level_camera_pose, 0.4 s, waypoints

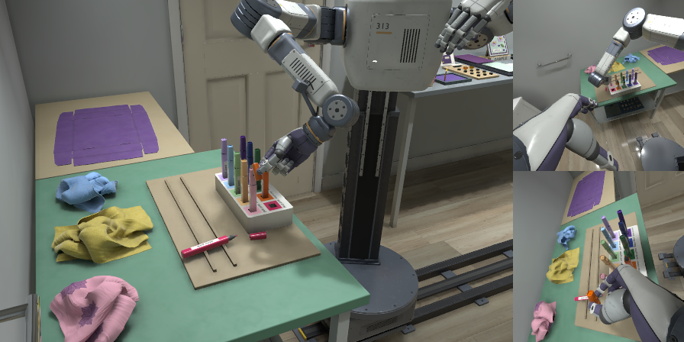R 8 466 930, -69 46 -56, -31 51 80, 4, tips 17 33 124, 16 58 126, 6 45 66, -10 42 59, -22 40 53. L 459 203 1066, -14 94 32, 85 -6 53, 96, tips 15 12 123, 21 -106 124, 4 -106 125, -13 -107 122, -28 -104 102. Base. Camera 1456, 0 45 89, 100 0 0
R502617482431546444469551580004t500500500i500500500m500500500r500500500l500500500 L615551517486594532585494553096t500500500i500500500m500500500r500500500l500500500 B500500500

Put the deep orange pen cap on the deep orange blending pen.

R504614499426550456462522590000t499507498i501493498r500499501
